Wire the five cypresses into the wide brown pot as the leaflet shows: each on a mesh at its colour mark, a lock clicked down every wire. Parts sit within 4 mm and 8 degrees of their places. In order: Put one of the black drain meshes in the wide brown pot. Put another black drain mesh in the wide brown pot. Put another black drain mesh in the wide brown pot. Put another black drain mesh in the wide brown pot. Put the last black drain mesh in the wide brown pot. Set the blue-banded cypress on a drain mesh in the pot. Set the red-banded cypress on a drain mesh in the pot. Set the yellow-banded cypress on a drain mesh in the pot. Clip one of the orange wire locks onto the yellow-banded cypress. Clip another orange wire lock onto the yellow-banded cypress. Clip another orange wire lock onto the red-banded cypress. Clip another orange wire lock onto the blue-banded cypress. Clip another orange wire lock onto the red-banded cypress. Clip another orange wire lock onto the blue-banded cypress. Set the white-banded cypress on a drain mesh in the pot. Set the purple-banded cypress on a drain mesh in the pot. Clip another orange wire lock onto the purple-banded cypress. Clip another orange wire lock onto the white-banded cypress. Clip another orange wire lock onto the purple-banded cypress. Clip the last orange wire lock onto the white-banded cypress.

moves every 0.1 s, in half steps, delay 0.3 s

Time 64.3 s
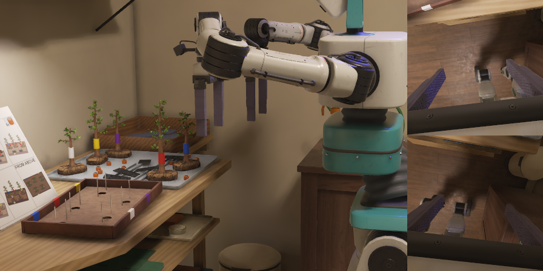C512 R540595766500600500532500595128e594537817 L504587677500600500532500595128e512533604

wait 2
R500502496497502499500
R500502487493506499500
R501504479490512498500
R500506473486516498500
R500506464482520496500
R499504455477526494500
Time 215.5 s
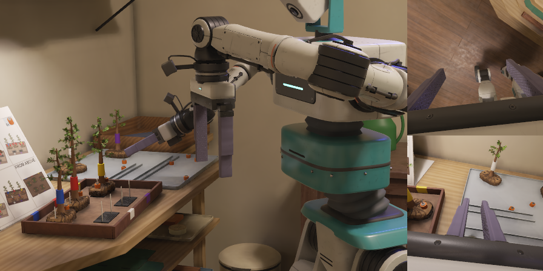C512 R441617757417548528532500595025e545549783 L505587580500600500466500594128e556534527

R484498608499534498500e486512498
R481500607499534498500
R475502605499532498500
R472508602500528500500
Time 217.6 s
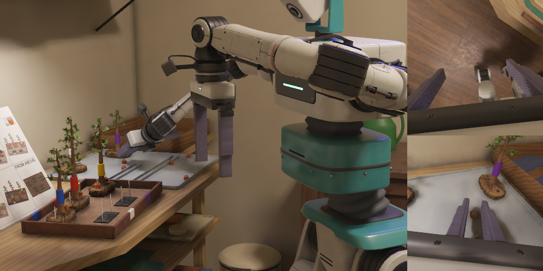C512 R429634813442550565575500566025e526554778 L505587580500600500466500594128e556534527

hold
R500500500500500500475
hold
hold
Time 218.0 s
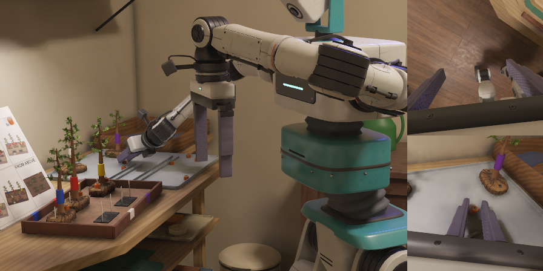C512 R429637814442550565575500566025e524555777 L505587580500600500466500594128e556533527

hold
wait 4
R503478494
R509456482
R519450454
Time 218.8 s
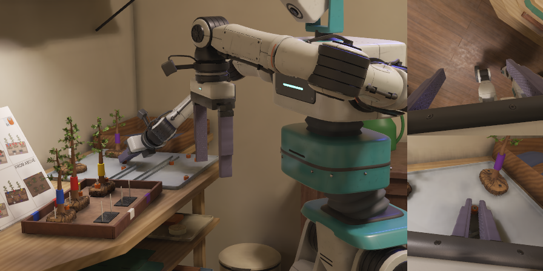C512 R429637814442550565575500566015e524555777 L505587580500600500466500594128e556534527

R527456425502498499500
R527470409502496499500
R526480403500494500500
R525486399500494500500
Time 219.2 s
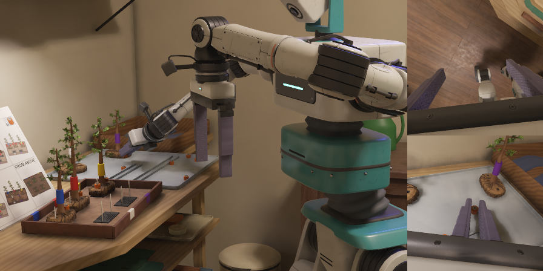C512 R431630808442550565575501566015e530552779 L505587580500600500466500594128e556533527

R522490399500494500500
R519494398500494500500
R515494398500494500500
R511492395500494500500
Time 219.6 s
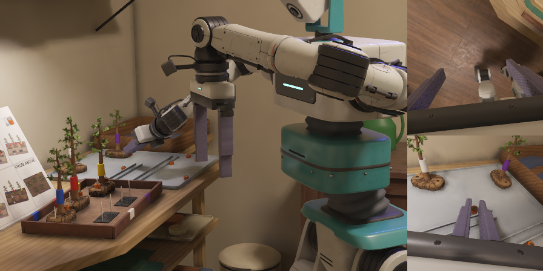C512 R438624787440550562572500569015e532551780 L505587580500600500466500594128e556533527

R508492394500494500500e439514473
R503494397500494500500e432512465
R499492397500494500500e429512458
R496492396500494500500e427514450
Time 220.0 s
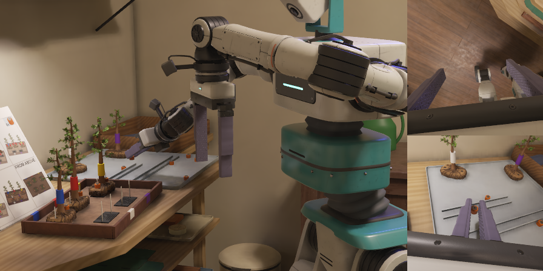C512 R441623764437550559568500573015e524554777 L505587580500600500466500594128e556533527

R491492396500494500500e428516443
R487494396500492500500e428512436
R485494397500492500500
R481490397500494500500
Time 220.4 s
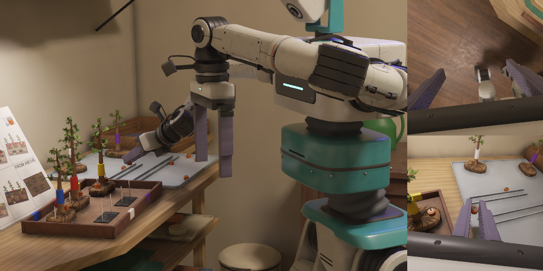C512 R442621741434550556565500576015e509557768 L505587580500600500466500594128e556533527

R476492397500494500500
R471494400500492500500
R467494402500492500500e457504416
R463492402500492500500
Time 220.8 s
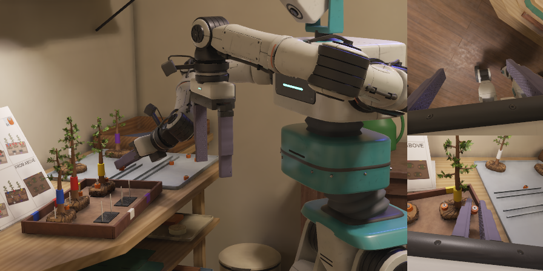C512 R438619718431550553561500579015e493560752 L505587580500600500466500594128e556534527

R457492403498492501500
R450496409498494501500
R445500416500494500500
R438508433e488498437
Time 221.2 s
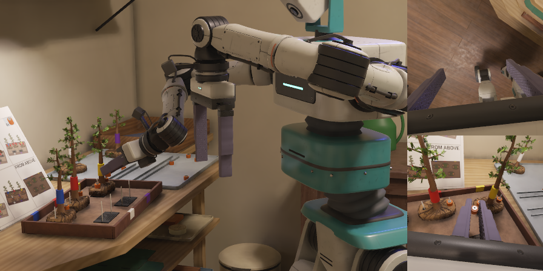C512 R431617696429549550557499582015e483561733 L505587580500600500466500594128e556533527

R434516455498496501500
R445516486
R463516508
R480508513500498500500
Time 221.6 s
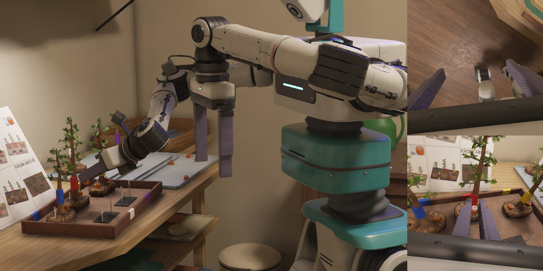C512 R419618677427550548555499584015e479563716 L505587580500600500466500594128e556533527

hold
hold
hold
R499504498
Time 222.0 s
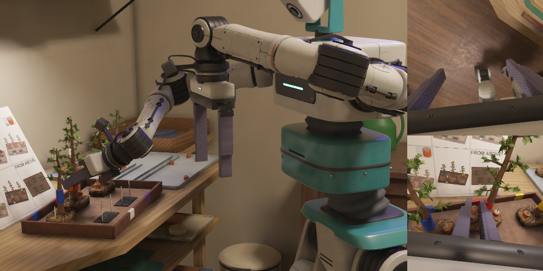C512 R410621676427550546553500585015e479564714 L505587580500600500466500594128e556533527

R498508496
R501516497
R502524499
R500532500
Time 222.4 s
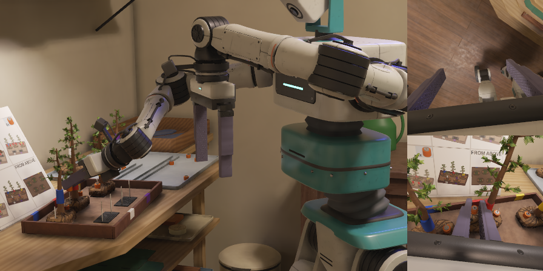C512 R410621676427550546553500585015e479564714 L505587580500600500466500594128e556533527

R500536500
R502536499
R502534499e502512490
R504542498
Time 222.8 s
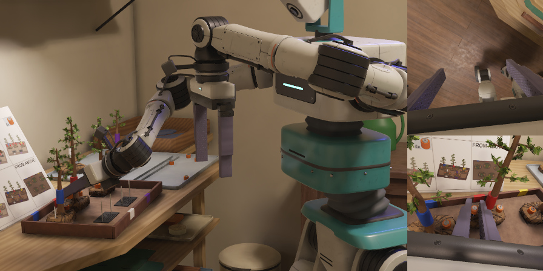C512 R410627676427550546553500585015e480567712 L505587580500600500466500594128e556533527

R504552498
R504554498
R504550498
R504544498
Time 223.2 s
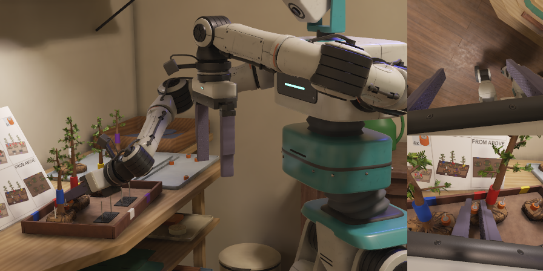C512 R410630676425546548554501584016e480569710 L506587580500600500466500594128e556533527

R504536498
R502520499
R500506500
R500498500
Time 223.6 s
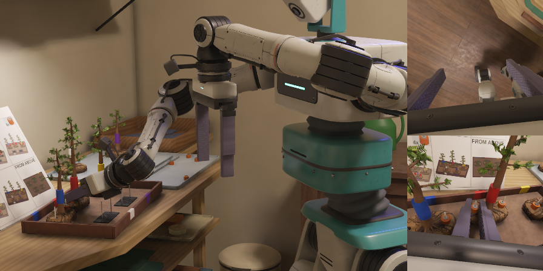C512 R410630676425545548554501584015e480571709 L506587580500600500466500594128e556534527

R500494500
R500492500
hold
hold
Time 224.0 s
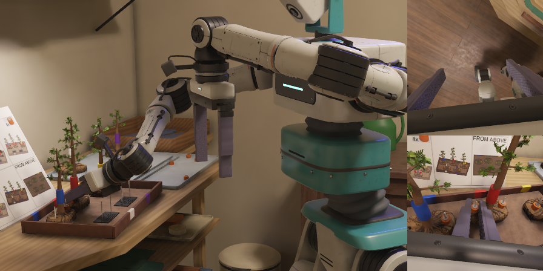C512 R410630676426549546553500585015e480569711 L505587580500600500466500594128e556534527

R500496500501500502510
R500498500501500502505
hold
hold
R502504499
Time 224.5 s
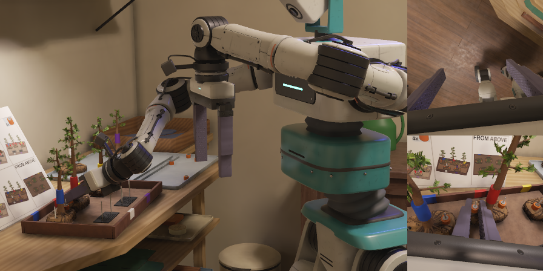C512 R410630676427550546553500585015e480569712 L505587580500600500466500594128e556534527

hold
hold
hold
R518488491
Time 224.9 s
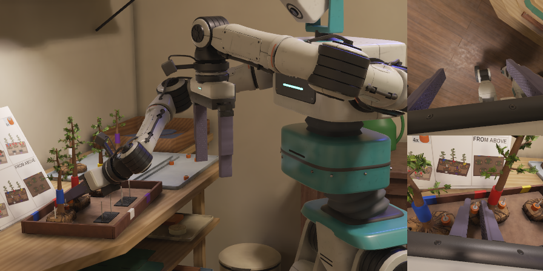C512 R410630676426550546553500585020e480569712 L505587580500600500466500594128e556534527

R539472484500500500505e496482502
R559462501e498478522
R574462525500500500500e502480546
R571472551500498500500e507484566
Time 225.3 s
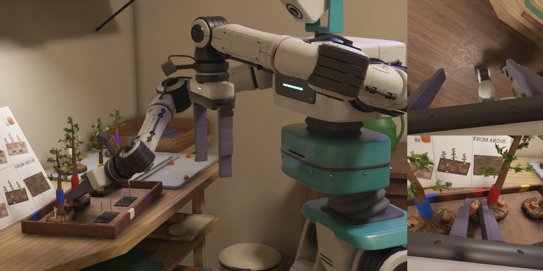C512 R413628674426550546553500585020e480569712 L505587580500600500466500594128e556534527

R564482572500496500500e515488582
R557490583500496500500e523486592
R550494589502496499500
R543496592502496499500
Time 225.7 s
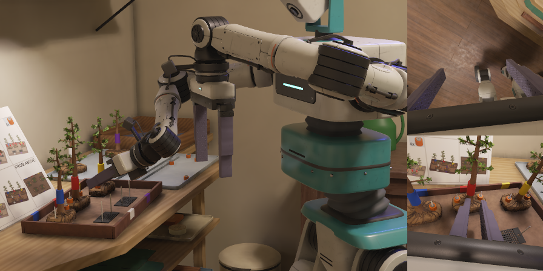C512 R428621681425550544551501586020e480564721 L505587580500600500466500594128e556533527

R538496595502496499500
R533496598500496500500
R526496599500494500500
R522494599500494500500
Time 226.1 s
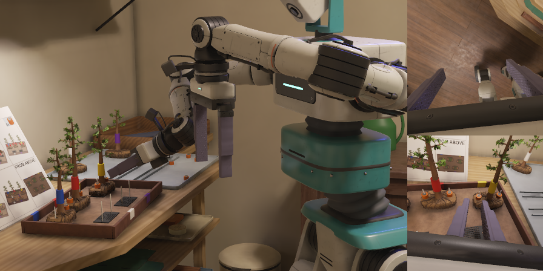C512 R439619701424550541547500588025e487561742 L505587580500600500466500594128e556534527

R517494599500496500500
R511496600502496499500
R508496602502494499500
R501494603500494500500
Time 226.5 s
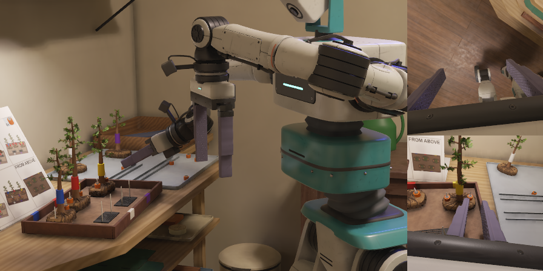C512 R444618723422550537543501590025e505557765 L505587580500600500466500594128e556534527

R496494601500494500500e619482538
R492496601500494500500e608488525
R488496599e592490518
R483496599500494500500
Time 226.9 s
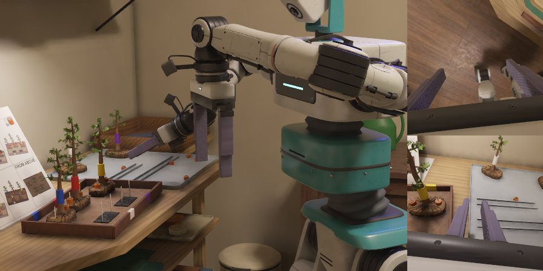C512 R445617746420550534539500592025e531552780 L505587580500600500466500594128e556534527

R476498598500494500500
R471502596500494500500
R466508592
R464520579500496500500
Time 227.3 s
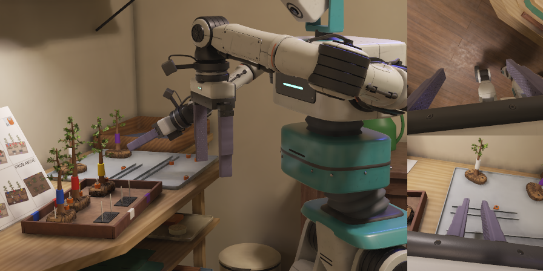C512 R442616768419550531535500594025e552549784 L505587580500600500466500594128e556533527

R464532561
R472536537
R481532515
R490518503
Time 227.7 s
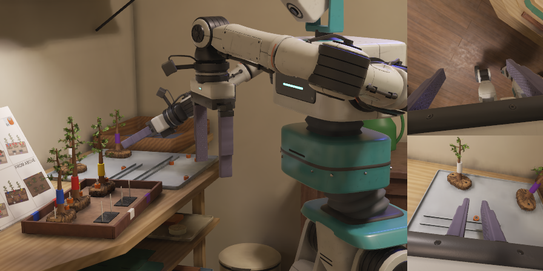C512 R434620787418550528532500595025e554548784 L505587580500600500466500594128e556533527

hold
hold
R501508497
R501518497
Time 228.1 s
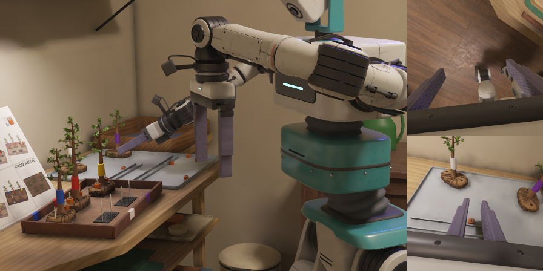C512 R431625791418550528532500595025e548551783 L505587580500600500466500594128e556533527

R501530497
R501540497
R500542500
R500536500
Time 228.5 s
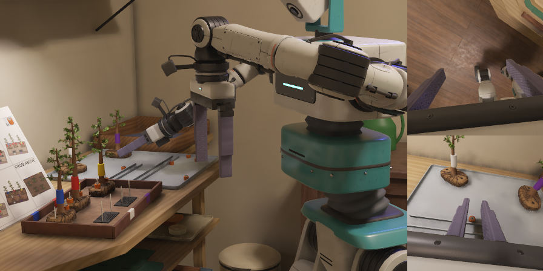C512 R431628790418550528532500595025e548551783 L505587580500600500466500594128e556533527

R500524500e478498498
R500512500e483494498
R500506500500500500500
hold
